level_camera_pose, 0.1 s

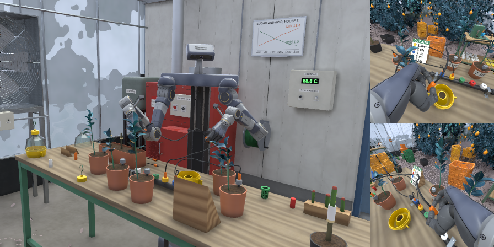R -208 347 1617, 65 75 -9, -14 0 -99, 2, tips 17 34 106, 19 57 108, 7 45 62, -10 44 56, -22 42 51. L 122 380 1602, -66 75 5, 9 1 100, 2, tips 18 -34 106, 18 -58 107, 6 -45 62, -10 -43 56, -22 -42 51. Base. Camera 624, 0 18 98, 100 -3 0
R448587654565575491486500401002t500500500i500500500m500500500r500500500l500500500 L530595650434575505509501600002t500500500i500500500m500500500r500500500l500500500 B500500500

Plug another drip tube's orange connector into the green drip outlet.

R443582646568572486481499402000t501510496i503488492 L521601649430571499501502600000t501491497i503512491m500500499
